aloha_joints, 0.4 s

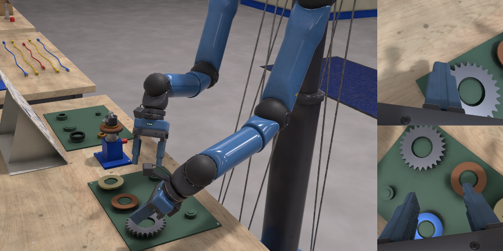R joints -32 21 85 8 -79 165, 556 121 140, 31 36 -88, 74 -67 -1, 60. L joints 20 23 65 42 -69 110, 659 283 83, 53 -46 -71, -65 -76 1, 0. Torso joints 801. Base. Camera 1062 1208 782, -46 -79 -40, -87 49 3
[0.355, 0.398, 1.137, 0.729, -1.197, 1.926, 0.00, -0.564, 0.368, 1.483, 0.138, -1.374, 2.878, 0.64, 0.801, 0.000, 0.000, 0.000]

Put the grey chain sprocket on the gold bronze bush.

[0.369, 0.417, 1.077, 0.738, -1.164, 1.887, 0.00, -0.636, 0.488, 1.109, 0.123, -1.139, 2.875, 0.64, 0.801, 0.000, 0.000, 0.000]
